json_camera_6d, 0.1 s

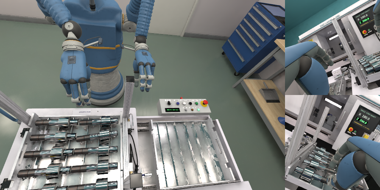R -273 11 684, 1 81 59, 12 59 -80, 29, tips 26 55 198, 37 110 199, 7 110 199, -17 49 128. L -15 -58 830, -8 98 20, -34 -21 92, 116, tips 26 -6 198, 37 -148 199, 7 -148 200, -17 -49 148. Camera 908, 16 -55 -82
{"right": {"position": [-0.273, 0.011, 0.684], "rotation": [0.993, -0.082, 0.090, 0.121, 0.586, -0.801], "gripper": 0.029, "thumb": [0.026, 0.055, 0.198], "index": [0.037, 0.110, 0.199], "middle": [0.007, 0.110, 0.199], "ring": [-0.017, 0.049, 0.128]}, "left": {"position": [-0.015, -0.058, 0.830], "rotation": [-0.939, -0.005, -0.345, -0.336, -0.213, 0.918], "gripper": 0.116, "thumb": [0.026, -0.006, 0.198], "index": [0.037, -0.148, 0.199], "middle": [0.007, -0.148, 0.200], "ring": [-0.017, -0.049, 0.148]}}

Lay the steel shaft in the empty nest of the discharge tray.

{"right": {"position": [-0.284, -0.037, 0.678], "rotation": [0.991, -0.097, 0.093, 0.128, 0.466, -0.875], "gripper": 0.029, "thumb": [0.026, 0.055, 0.198], "index": [0.037, 0.111, 0.200], "middle": [0.007, 0.110, 0.199], "ring": [-0.017, 0.049, 0.128]}, "left": {"position": [-0.015, -0.057, 0.830], "rotation": [-0.939, -0.003, -0.345, -0.337, -0.212, 0.917], "gripper": 0.116, "thumb": [0.026, -0.006, 0.198], "index": [0.037, -0.148, 0.199], "middle": [0.007, -0.148, 0.200], "ring": [-0.017, -0.049, 0.148]}}
